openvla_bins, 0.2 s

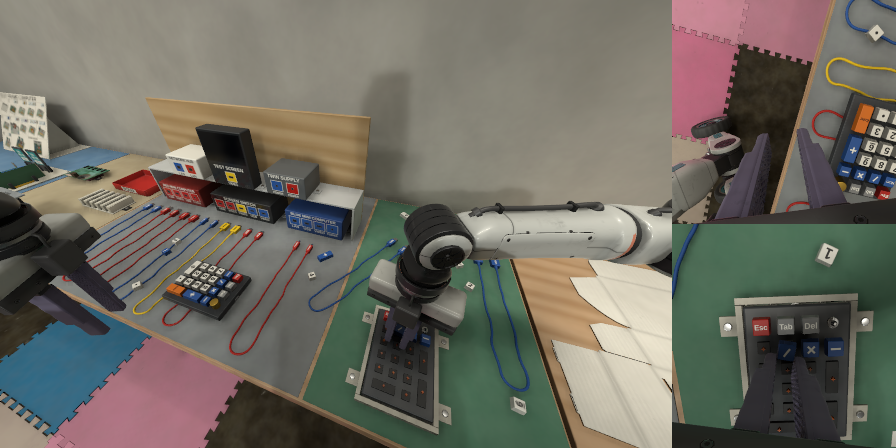R 117 214 427, 0 77 63, 86 32 -39, 17. L -380 152 369, 0 78 63, -6 -63 77, 29. Base. Head -8 39. Camera 477, 0 -78 -63

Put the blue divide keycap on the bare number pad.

128 130 129 128 128 128 55 128 128 128 128 128 128 58 128 128 128 128 128
